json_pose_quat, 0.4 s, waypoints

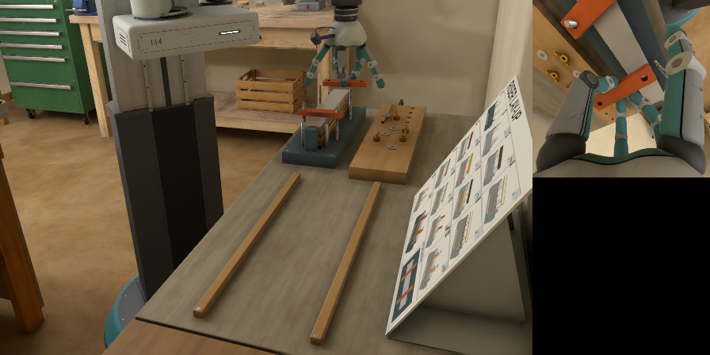R 274 400 121, 1 0 -100, -72 69 -1, 24, tips 0 -21 146, 89 -29 145, 11 16 145, -12 16 146, -95 -31 143. Camera 1382 -328 491, -82 37 -44, 43 90 -5
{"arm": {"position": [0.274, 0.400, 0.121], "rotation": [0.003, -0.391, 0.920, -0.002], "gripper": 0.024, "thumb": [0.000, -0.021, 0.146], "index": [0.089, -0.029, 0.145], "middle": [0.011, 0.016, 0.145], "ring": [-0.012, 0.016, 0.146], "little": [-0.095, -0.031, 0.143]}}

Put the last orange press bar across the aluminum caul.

{"arm": {"position": [0.220, 0.406, 0.118], "rotation": [0.000, -0.391, 0.920, -0.001], "gripper": 0.009, "thumb": [0.000, -0.010, 0.140], "index": [0.089, -0.029, 0.146], "middle": [0.011, 0.010, 0.142], "ring": [-0.009, 0.006, 0.141]}}
